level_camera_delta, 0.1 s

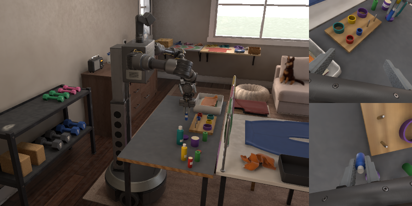R 239 788 1783, 0 100 0, 95 0 -32, 20. L 290 727 2103, 19 63 -75, -97 0 -24, 107. Base. Camera 906, 0 36 93, 100 -1 0

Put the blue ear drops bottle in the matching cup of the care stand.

R527496532500500500496 L500500500 B500500500
